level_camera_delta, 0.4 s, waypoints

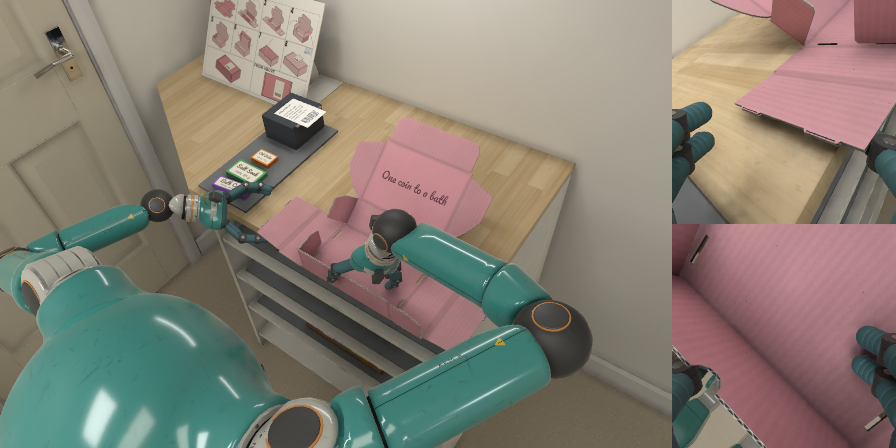R -32 875 646, -28 92 29, 96 26 9, 100, tips 0 -60 146, 12 58 147, -12 57 147. L -249 884 852, 93 33 12, -2 40 -92, 101, tips 0 60 145, 12 -58 146, -12 -58 146. Base. Camera 913, -7 74 67, 100 10 0

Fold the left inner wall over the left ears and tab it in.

R502510499499500504504t500501500i500501500m500510498 L530462498478525510499t500500500i500499500m500500500 B500500500
